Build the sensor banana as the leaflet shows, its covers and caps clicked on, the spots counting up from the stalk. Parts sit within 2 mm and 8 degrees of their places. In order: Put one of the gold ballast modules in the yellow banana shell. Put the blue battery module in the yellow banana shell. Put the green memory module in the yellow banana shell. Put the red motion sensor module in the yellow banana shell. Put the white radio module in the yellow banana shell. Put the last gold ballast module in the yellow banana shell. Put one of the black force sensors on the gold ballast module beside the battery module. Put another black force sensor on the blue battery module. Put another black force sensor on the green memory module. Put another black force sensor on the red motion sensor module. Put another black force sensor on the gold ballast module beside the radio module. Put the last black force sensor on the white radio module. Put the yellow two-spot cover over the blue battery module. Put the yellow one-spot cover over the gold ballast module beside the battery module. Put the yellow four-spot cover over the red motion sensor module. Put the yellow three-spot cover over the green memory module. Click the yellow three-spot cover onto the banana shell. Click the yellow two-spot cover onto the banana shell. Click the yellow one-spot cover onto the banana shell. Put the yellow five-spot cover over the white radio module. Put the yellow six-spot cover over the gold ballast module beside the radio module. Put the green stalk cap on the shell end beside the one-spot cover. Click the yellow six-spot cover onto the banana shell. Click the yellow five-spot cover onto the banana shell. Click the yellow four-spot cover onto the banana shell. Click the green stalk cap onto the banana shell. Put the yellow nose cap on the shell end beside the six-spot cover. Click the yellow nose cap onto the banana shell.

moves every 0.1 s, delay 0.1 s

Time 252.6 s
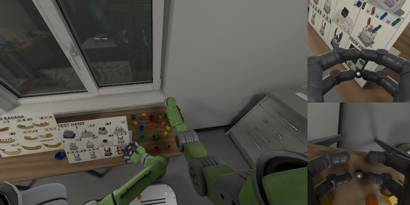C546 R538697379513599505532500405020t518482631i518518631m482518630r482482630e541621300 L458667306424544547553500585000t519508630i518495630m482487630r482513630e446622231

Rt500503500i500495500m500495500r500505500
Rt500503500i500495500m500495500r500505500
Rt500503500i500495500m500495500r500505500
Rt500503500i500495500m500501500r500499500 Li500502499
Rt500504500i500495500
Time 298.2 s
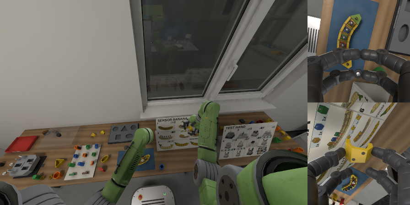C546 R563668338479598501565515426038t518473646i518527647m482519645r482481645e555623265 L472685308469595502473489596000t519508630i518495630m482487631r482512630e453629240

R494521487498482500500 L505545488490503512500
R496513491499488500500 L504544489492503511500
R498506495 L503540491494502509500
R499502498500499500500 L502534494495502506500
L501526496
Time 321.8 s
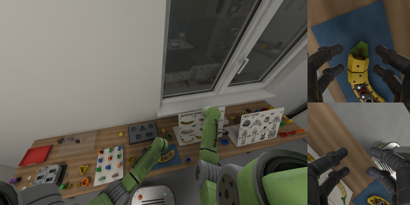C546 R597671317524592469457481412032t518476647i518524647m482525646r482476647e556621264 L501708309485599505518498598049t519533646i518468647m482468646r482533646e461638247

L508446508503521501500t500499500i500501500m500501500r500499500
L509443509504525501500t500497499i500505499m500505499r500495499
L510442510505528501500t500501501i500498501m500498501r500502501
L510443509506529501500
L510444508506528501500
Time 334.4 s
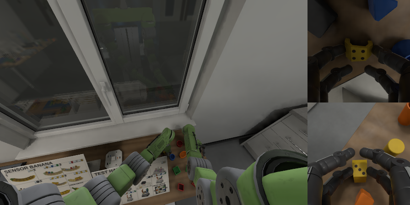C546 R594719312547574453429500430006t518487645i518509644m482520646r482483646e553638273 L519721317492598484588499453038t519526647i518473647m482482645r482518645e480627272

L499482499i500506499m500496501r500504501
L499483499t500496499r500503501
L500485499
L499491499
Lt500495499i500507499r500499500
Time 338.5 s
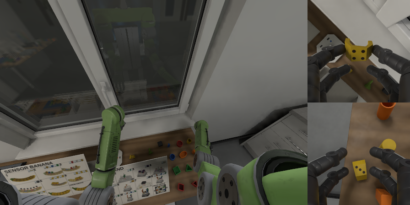C546 R600712310514583446403501477037t518473646i518526647m482527646r482473646e563635275 L440647331474593526557493582038t519527647i518473647m482479645r482521645e451622245

R501496498515528501500
R500498498516528499500
R499499498516528497500
R499500498516528496500
R499500499515528494500
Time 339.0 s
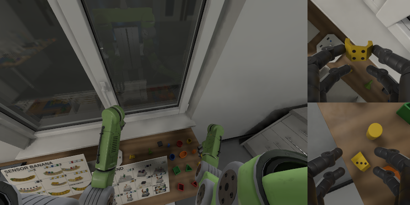C546 R599711310492596472405501530049t518467646i518532647m482532647r482468646e561640262 L440647331474593526557493582038t519527647i518473647m482479645r482521645e451622245

R499501500514528493500
R500501501514528491500
R501501501513527490500
R502501502511525489500
R502501502509523489500
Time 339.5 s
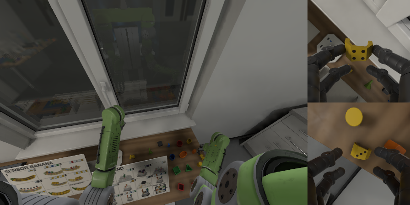C546 R600712312501600500433501574049t518467646i518532647m482532647r482468646e552644249 L440647331474593526557493582038t519527647i518473647m482479645r482521645e451622245

R502501502507520490500
R503501503506518491500
R502501502504514492500
R502500501503509494500
R501500500502505497500
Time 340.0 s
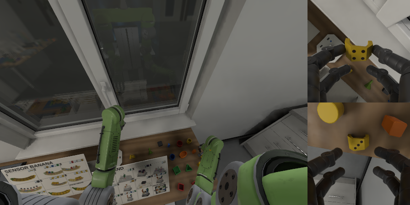C546 R602712314519598507461501592049t518467646i518532647m482532647r482468646e548645244 L440647331474593526557493582038t519527647i518473647m482479645r482521645e451622245

hold
R500499499500500500500
hold
R500501499
R499506498
R500511498
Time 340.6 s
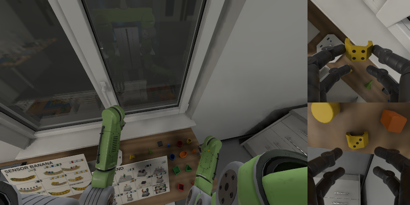C546 R602713314521597508463500593049t518467646i518532647m482532647r482468646e548645244 L440647331474593526557493582038t519527647i518473647m482479645r482521645e451622245

R500515498500499500500
R500516498
R499515499
R500512499t500503500i500497500m500497500r500503500
R500508499t500505500i500495500m500495500r500505500
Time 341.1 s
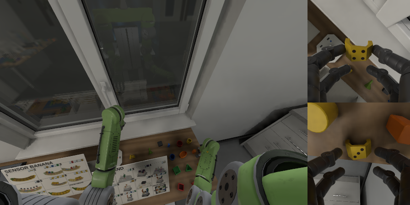C546 R602721314521598508462501593049t518467646i518532647m482532647r482468646e549646245 L440647331474593526557493582038t519527647i518473647m482479645r482521645e451622245

R500503499i500495500
Rt500505500i500495500m500495500r500505500
Rt500502500m500498500r500502500
R499500499t500505499i500492498m500493498r500506498
Ri500491497m500493498r500507498
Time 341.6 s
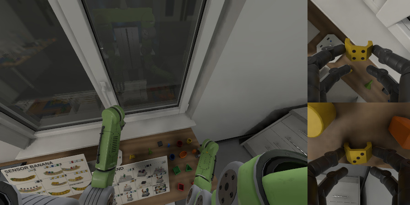C546 R602723313521598508462500593040t518473647i518528647m482526646r482474646e549646245 L440647331474593526557493582038t519527647i518473647m482479645r482521645e451622245

Rt500507498i500490497m500493498r500508498
R500498499i500491498
R500492499
R500486499r500501500
R500482499
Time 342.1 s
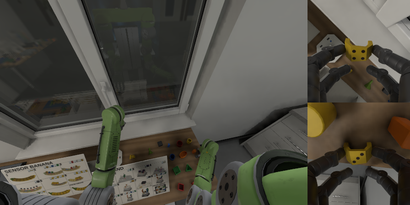C546 R602721313521598508462500593038t518473646i518527646m482518644r482482644e548645244 L440647331474593526557493582038t519527647i518473647m482479645r482521645e451622245

R500481499
R500481499
R500484499
R500491500
hold
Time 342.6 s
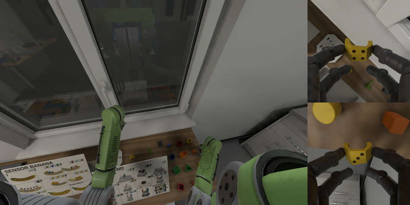C546 R602712313521597508462500593038t518473646i518527646m482518644r482482644e548645243 L440647331474593526557493582038t519527647i518473647m482479645r482521645e451622246

hold
hold
R498492501500496500500
R497485504500491501500
R496484508499484503500
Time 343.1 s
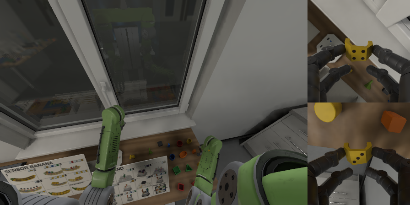C546 R601710314520598509458501591038t518473646i518527646m482518644r482482644e548645243 L440647331474593526557493582038t519527647i518473647m482479645r482521645e451622245

R494485513497477504500
R493485517496471504500
R493487520495468505500
R493488522495467505500
R493489521494466504500
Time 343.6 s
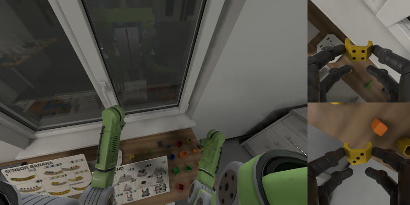C546 R598702323508599509420501560038t518473646i518527646m482518644r482482644e554643253 L440647331474593526557493582038t519527647i518473647m482479645r482521645e451622245

R492489521494466503500
R491489522494466502500
R488488520494466501500
R484485518494466500500
R480482515494466499500
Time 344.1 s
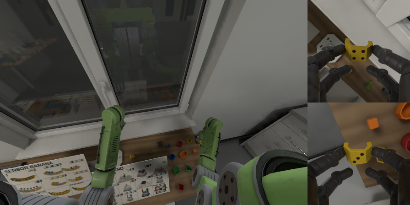C546 R592696335501600499400501499038t518473646i518527646m482518644r482482644e558638266 L440647331474593526557493582038t519527647i518473647m482479645r482521645e451622245

R476479513495466498500
R473478511496466497500
R470477509496466497500
R468475507496466496500
R465473506497466496500
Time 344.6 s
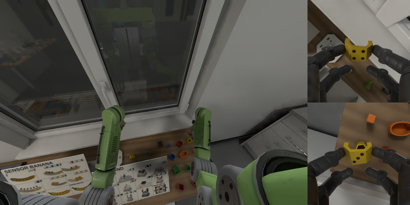C546 R578685341510599494421504438038t518473646i518527646m482518644r482482644e554633271 L440647331474593526557493582038t519527647i518473647m482479645r482521645e451622245

R464473505498467496500
R463473504499468496500
R463473502500469496500
R463473501500471497500
R463473500500472497500
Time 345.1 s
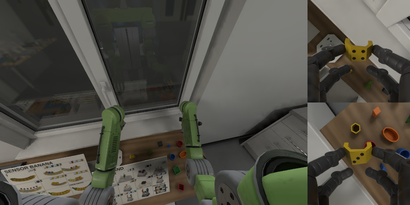C546 R559670344520598501472507404038t518473646i518527646m482518644r482482644e548627268 L440647331474593526557493582038t519527647i518473647m482479645r482521645e452622245

R464474500501473497500
R464474499501474497500
R464475498501475498500
R465476497502476498500
R466476497502478498500
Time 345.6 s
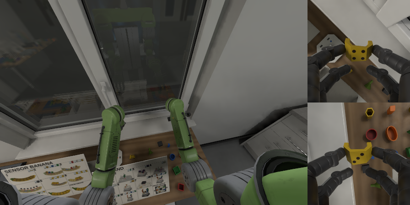C546 R538656344523596514522509403038t518473646i518527646m482518644r482482644e543622265 L440647331474593526557493582038t519527647i518473647m482479645r482521645e452622245

R467476497502479499500
R470479496502480499500
R476483497501485499500
R483488497501489500500
R492494498
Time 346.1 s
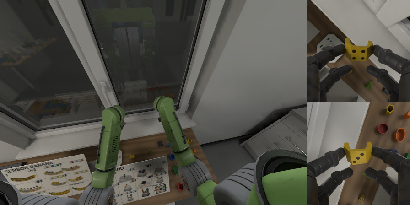C546 R522645343519595525555511417038t518473646i518527646m482518644r482482644e540618264 L440647331474593526557493582038t519527647i518473647m482479645r482521645e452622245

hold
R500499499
hold
R500500499500499500500
B496504501
B489510502
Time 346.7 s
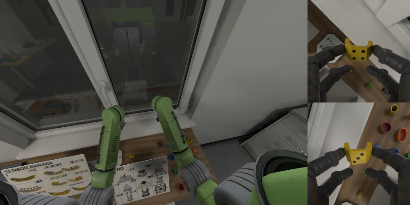C546 R521644343517595526558511419038t518473646i518527646m482518644r482482644e539618263 L440647331474593526557493582038t519527647i518473647m482479645r482521645e451622244

R499498497 B480518503
B472525504
B465531505
B460536506
B456540507
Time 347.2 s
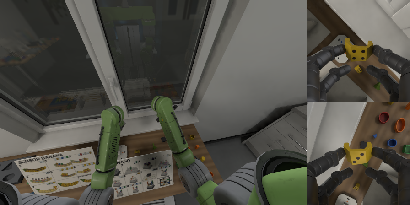C546 R521644342517595526558512419038t518473646i518527646m482518644r482482644e537617260 L440647330474593526557493582038t519527647i518473647m482479645r482521645e449622241

B453542507
B452543507
B451543508
B452542508
B455540507
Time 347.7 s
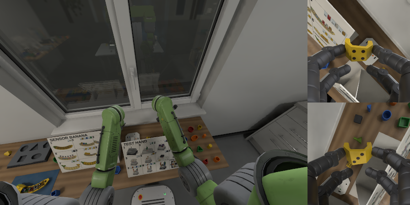C546 R521644343517595526558511419038t518473646i518527646m482518644r482482644e538618261 L440647331474593526557493582038t519527647i518473647m482479645r482521645e450622242

B460537506
B465532505
B471526505
L503500503 B478519504
B487512502
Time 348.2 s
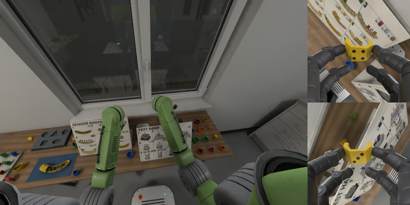C546 R522644344518595526558512419038t518473646i518527646m482518644r482482644e541618264 L441647332474593526557492582038t519527647i518473647m482479645r482521645e452622246

hold
B500503500
B502507501
B503513502
B504518503
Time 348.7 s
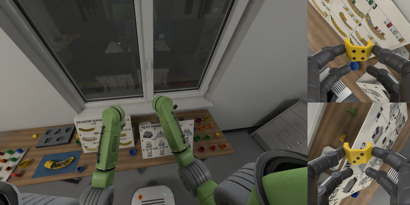C546 R520644343517595526558512419038t518473646i518527646m482518644r482482644e537618264 L439647331474593526557493582038t519527647i518473647m482479645r482521645e449622245

B505524503
B507530504
B508534505
B509538505
B510542505
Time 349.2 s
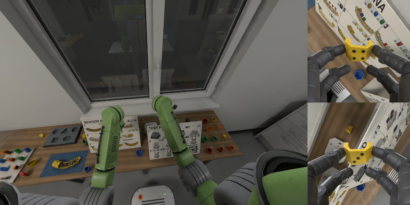C546 R521644344517595526558512419038t518473646i518527646m482518644r482482644e537618265 L440647331474593526557493582038t519527647i518473647m482479645r482521645e449622246

B510546506
B511550507
B512554508
B513556508
B513559508
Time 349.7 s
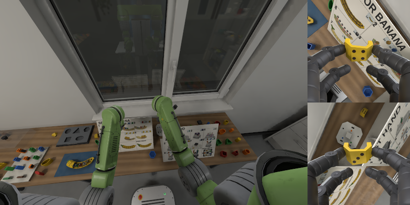C546 R521644343517595526558512419038t518473646i518527646m482518644r482482644e536618265 L440647331474593526557493582038t519527647i518473647m482479645r482521645e448622246

B513561508
B514563508
B515563509
B514564509
B514565509
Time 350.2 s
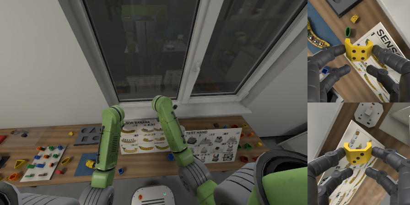C546 R521644343517595526558511419038t518473646i518527646m482518644r482482644e536618264 L440647331474593526557493582038t519527647i518473647m482479645r482521645e448622245

B514565509
B514564509
B514563508
B514561508
B514559508
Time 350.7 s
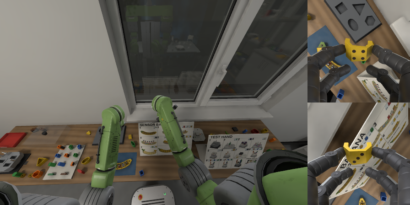C546 R521644343517595526558511419038t518473646i518527646m482518644r482482644e537618265 L440647331474593526557493582038t519527647i518473647m482479645r482521645e448622246

B513556508
B512554508
B511550507
B511546506
B510543506
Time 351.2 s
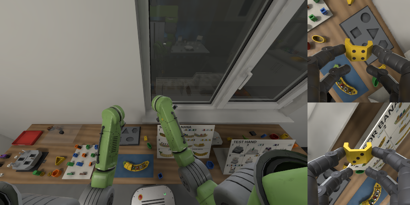C546 R521644343518595526558511419038t518473646i518527646m482518644r482482644e538618264 L440647331474593526557493582038t519527647i518473647m482479645r482521645e450622245

B508539505
B507534504
B507529504
B506524504
B504519503
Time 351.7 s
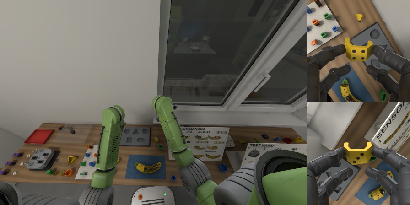C546 R522644343518595526558511419038t518473646i518527646m482518644r482482644e540618264 L441647331474593526557493582038t519527647i518473647m482479645r482521645e451622245

B503514502
B502508501
hold
hold
R502501498500499500500
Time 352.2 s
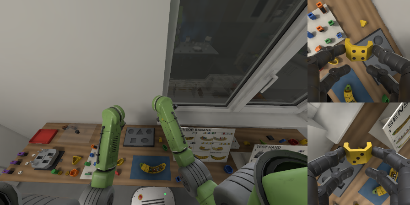C546 R522644343518595526558511419038t518473646i518527646m482518644r482482644e541618264 L441647331474593526557493582038t519527647i518473647m482479645r482521645e453622245

R501509496499495501500
R499518493498489502500
R498528490497483502500
R497536487496478502500
R497541484495475503500
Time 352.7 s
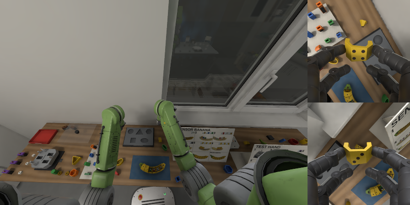C546 R521654340510596525573510432038t518473646i518527646m482518644r482482644e543624258 L440647331474593526557493582038t519527647i518473647m482479645r482521645e452622245

R497544482495472503500
R496546480494469502500
R494546477493467502500
R491545475492466501500
R490543474492465500500
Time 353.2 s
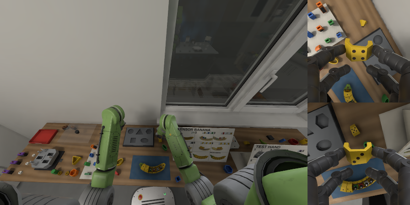C546 R517679329495599513598507481038t518473646i518527646m482518644r482482644e547631249 L440647331474593526557493582038t519527647i518473647m482479645r482521645e451622245

R489537473492465499500
R487532471493466497500
R486525468493466496500
R485519466493465496500
R484512465493465495500
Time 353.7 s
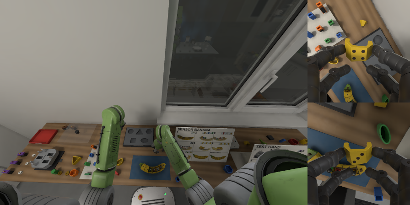C546 R510697313498600495589504545038t518473646i518527646m482518644r482482644e547632248 L440647331474593526557493582038t519527647i518473647m482479645r482521645e452622245

R483508463494465494500
R483508463495466493500
R484511464496467493500
R487514469497470494500
R490515475498475496500
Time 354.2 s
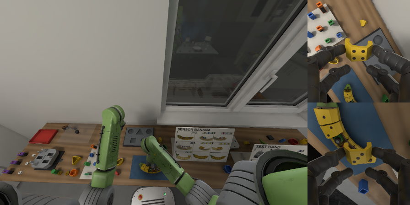C546 R502703294517598491543501590038t518473646i518527646m482518644r482482644e547631247 L440647331474593526557493582038t519527647i518473647m482479645r482521645e452622246

R494516483499482498500
R498515490500489499500
R499509496500495500500
hold
hold
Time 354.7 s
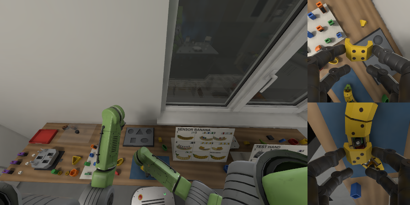C546 R500710288523597495520501598038t518473646i518527646m482518644r482482644e546632247 L440647331474593526557493582038t519527647i518473647m482479645r482521645e452622246

hold
R499505499
R498510499
R499511499
R500510499
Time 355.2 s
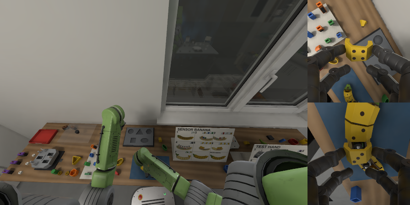C546 R499714288522597494520501598038t518473646i518527646m482518644r482482644e545633248 L440647331474593526557493582038t519527647i518473647m482479645r482521645e452622246

R501510499
R500509499t500505499i500493499
Rt500502500i500498500
R501501499t500499500i500501500m500501500r500499500
Rt500499500i500501500m500502500r500498500
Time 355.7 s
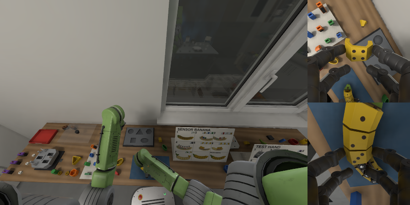C546 R499718288522597494520501598040t518473647i518528647m482518644r482482644e545634248 L440647331474593526557493582038t519527647i518473647m482479645r482521645e452622246

Rt500498500i500502500m500503500r500497500
R500500499t500498500i500502500m500503500r500497500
Rt500495500i500505500m500507501r500493501
Rt500497500i500503500m500509502r500490502
Rm500509502r500491502
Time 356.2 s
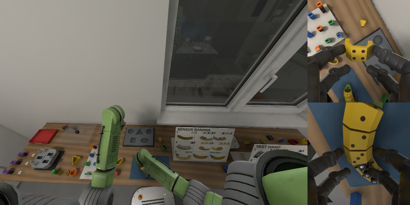C546 R499718287522597494520501598048t518468647i518532647m482526645r482475645e545634248 L440647331474593526557493582038t519527647i518473647m482479645r482521645e452622246

Rm500506501r500494501
hold
Rm500502500r500498500
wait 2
R500491499
R500483499t500503500i500497500m500498500r500502500
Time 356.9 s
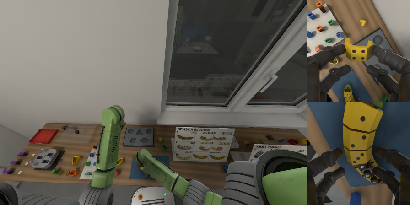C546 R499717287522597494520501598049t518468647i518532647m482532646r482468646e545634248 L440647331474593526557493582038t519527647i518473647m482479645r482521645e452622246

R501481499t500505500i500495500m500496500r500505500
R501483499t500505500i500495500m500496500
R500490499t500505500i500495500m500496500r500504500
R500497499t500505500i500495500m500496500r500504500
Rt500505500i500495500m500496500r500504500
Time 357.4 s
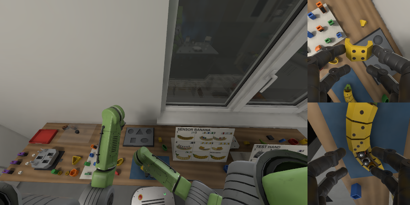C546 R499710287522597495520501598036t518474647i518526647m482527646r482473646e546632247 L440647331474593526557493582038t519527647i518473647m482479645r482521645e452622246

Rt500505500i500495500m500496500r500504500
Rt500505500i500495500m500496500r500504500
Rt500505500i500495500m500496500r500504500
Rt500505500i500495500m500496500r500504500
Rt500505500i500495500m500496500r500504500
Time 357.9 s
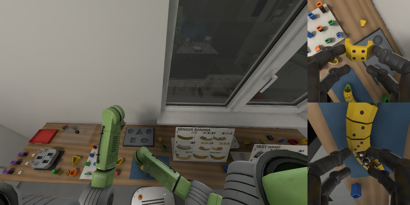C546 R499710287522597494520501598020t518483647i518519647m482521646r482479646e546632247 L440647331474593526557493582038t519527647i518473647m482479645r482521645e452622246

Rt500505500i500495500m500496500r500504500
Rt500505500i500495500m500496500r500504500
Rt500505500i500495500m500496500r500504500
Rt500505500i500495500m500496500r500504500
Rt500505500i500495500m500496500r500504500
